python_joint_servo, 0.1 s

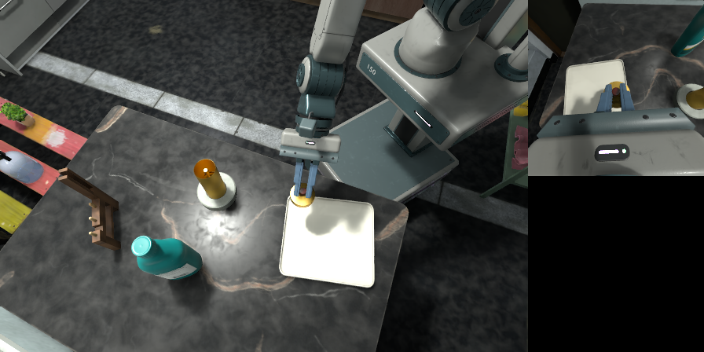R joints 15 30 24 129 118 22 20, 546 154 139, 47 53 -70, 75 -66 0, 13. Torso joints 418. Camera 700 330 700, -16 -40 -90, -86 50 -7
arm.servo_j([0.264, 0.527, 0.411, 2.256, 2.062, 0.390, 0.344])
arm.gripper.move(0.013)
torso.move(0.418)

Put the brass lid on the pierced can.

arm.servo_j([0.349, 0.518, 0.440, 2.180, 1.945, 0.336, 0.500])
arm.gripper.move(0.000)
